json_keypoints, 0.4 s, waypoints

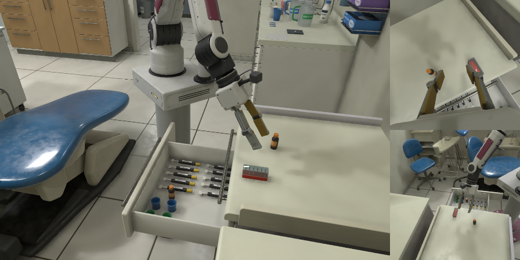R 50 610 890, -28 51 -81, 87 49 0, 65. Camera 577 1070 1350, -46 -70 -55, -84 55 1
{"arm": {"points": [84.3, 548.7, 987.6, 13.0, 588.6, 889.9, 87.4, 630.4, 889.9]}}

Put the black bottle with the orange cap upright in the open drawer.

{"arm": {"points": [13.4, 517.5, 965.8, -58.0, 557.4, 868.2, 16.4, 599.2, 868.1]}}
